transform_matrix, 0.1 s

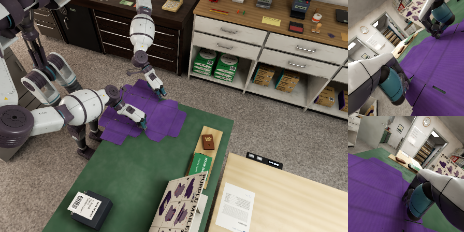R 646 -131 858, 26 -5 -96, 95 -17 26, 0, tips 29 55 100, 26 56 152, 9 54 93. L 649 111 857, 31 1 -95, -83 49 -27, 0, tips 30 -54 100, 26 -60 154, 8 -55 94. Base. Camera 1019 -703 1879, -19 56 -81, 93 36 3
right matrix: 0.174 0.950 0.259 0.646 0.985 -0.167 -0.048 -0.131 -0.003 0.263 -0.965 0.858; gripper: 0.000; thumb: 0.029 0.055 0.100; index: 0.026 0.056 0.152; middle: 0.009 0.054 0.093
left matrix: -0.468 -0.826 0.315 0.649 -0.869 0.495 0.005 0.111 -0.160 -0.271 -0.949 0.857; gripper: 0.000; thumb: 0.030 -0.054 0.100; index: 0.026 -0.060 0.154; middle: 0.008 -0.055 0.094
base: 0.000 0.000 0.000

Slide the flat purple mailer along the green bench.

right matrix: 0.173 0.950 0.258 0.641 0.985 -0.166 -0.049 -0.108 -0.004 0.263 -0.965 0.861; thumb: 0.030 0.055 0.099; index: 0.027 0.054 0.151; middle: 0.008 0.055 0.094
left matrix: -0.453 -0.834 0.315 0.642 -0.876 0.483 0.020 0.140 -0.169 -0.267 -0.949 0.864; thumb: 0.030 -0.055 0.099; index: 0.025 -0.060 0.153; middle: 0.008 -0.055 0.093
